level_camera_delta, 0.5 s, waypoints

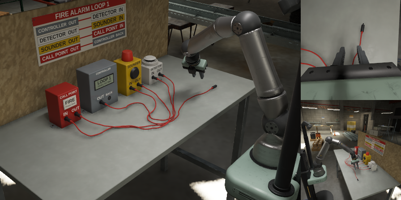R 240 754 1685, 28 82 50, 87 0 -49, 32. Camera 857, 0 47 88, 100 0 0

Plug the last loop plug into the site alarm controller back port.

R582534550500526500500
